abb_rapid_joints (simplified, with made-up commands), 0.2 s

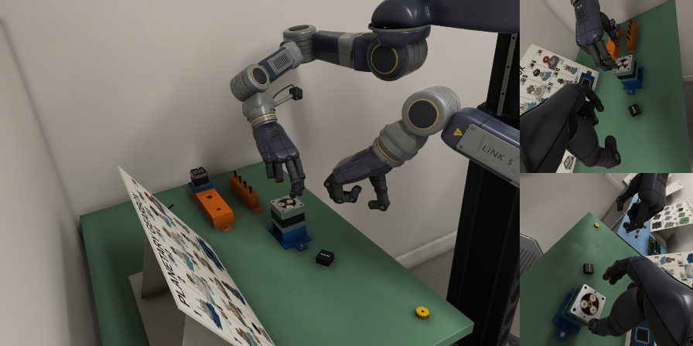R joints 87 88 -94 105 120 -68 -65, 371 -284 144, 0 0 -100, 25 97 0, 68, tips 15 5 124, 23 88 125, 6 88 126, -10 40 66, -22 39 59. L joints 16 70 -74 106 65 -74 15, 377 -88 171, 0 0 -100, -35 94 0, 27, tips 16 -18 107, 16 -76 108, 6 -44 74, -10 -40 66, -22 -39 60. Torso joints 559. Base. Camera 907 314 607, -54 -70 -47, -76 65 -9
T_ROB_R: MoveAbsJ [86.7,88.3,-94.4,105.1,120.2,-67.7,-65.1], v10, fine, tool0;
T_ROB_R: g_MoveTo 67.6;
T_ROB_R: Set_thumb [15.4,5.4,124.5];
T_ROB_R: Set_index [23.3,87.7,125.5];
T_ROB_R: Set_middle [6.5,88.3,125.8];
T_ROB_R: Set_ring [-10.0,40.3,66.3];
T_ROB_R: Set_little [-21.5,39.2,59.4];
T_ROB_L: MoveAbsJ [16.1,69.9,-74.3,106.5,64.7,-74.0,14.8], v10, fine, tool0;
T_ROB_L: g_MoveTo 27.0;
T_ROB_L: Set_thumb [15.9,-17.7,106.7];
T_ROB_L: Set_index [16.3,-75.6,107.8];
T_ROB_L: Set_middle [6.3,-43.8,73.9];
T_ROB_L: Set_ring [-10.1,-40.0,65.9];
T_ROB_L: Set_little [-21.7,-38.7,59.7];
Set_torso [558.9];
Set_base [0.0,0.0,0.0];

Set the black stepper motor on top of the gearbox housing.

T_ROB_R: MoveAbsJ [86.8,90.2,-91.0,105.3,122.4,-70.0,-63.4], v150, fine, tool0;
T_ROB_R: g_MoveTo 68.0;
T_ROB_R: Set_thumb [15.5,5.6,124.5];
T_ROB_R: Set_index [23.2,87.7,125.6];
T_ROB_R: Set_middle [6.4,88.5,125.8];
T_ROB_R: Set_ring [-10.1,40.2,65.9];
T_ROB_R: Set_little [-21.1,39.4,58.8];
T_ROB_L: g_MoveTo 27.1;
T_ROB_L: Set_thumb [15.9,-17.6,106.7];
T_ROB_L: Set_middle [6.3,-43.8,74.0];
T_ROB_L: Set_ring [-10.2,-40.1,65.7];
T_ROB_L: Set_little [-21.4,-38.7,59.8];
Set_base [0.1,-0.3,0.0];
